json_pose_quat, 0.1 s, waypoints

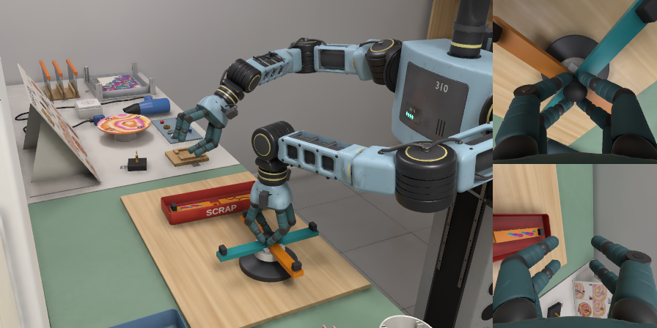R 593 -273 200, 73 23 -65, 66 0 75, 40, tips 19 -28 131, 19 28 131, -19 28 131, -19 -28 131. L 488 8 87, 0 0 -100, -70 72 1, 6, tips 19 12 129, 19 -11 130, -19 -9 129, -19 10 129. Base. Camera 868 852 697, -32 -84 -43, -94 35 2
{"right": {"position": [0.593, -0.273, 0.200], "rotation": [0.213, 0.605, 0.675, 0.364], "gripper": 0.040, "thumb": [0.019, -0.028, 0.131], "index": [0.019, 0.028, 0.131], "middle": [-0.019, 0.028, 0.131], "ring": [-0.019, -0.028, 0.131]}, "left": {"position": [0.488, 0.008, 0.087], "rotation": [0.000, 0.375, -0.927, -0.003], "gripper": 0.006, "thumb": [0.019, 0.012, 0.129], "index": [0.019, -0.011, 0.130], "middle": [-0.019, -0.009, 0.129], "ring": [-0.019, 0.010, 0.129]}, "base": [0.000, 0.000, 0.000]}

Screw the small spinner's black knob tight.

{"right": {"position": [0.593, -0.272, 0.200], "rotation": [0.211, 0.606, 0.677, 0.360], "index": [0.019, 0.029, 0.131], "middle": [-0.019, 0.029, 0.131]}, "left": {"position": [0.488, 0.008, 0.089], "rotation": [0.001, 0.389, -0.921, -0.003], "gripper": 0.000, "thumb": [0.018, 0.012, 0.129], "index": [0.019, -0.008, 0.128], "middle": [-0.019, -0.009, 0.128], "ring": [-0.019, 0.009, 0.128]}}
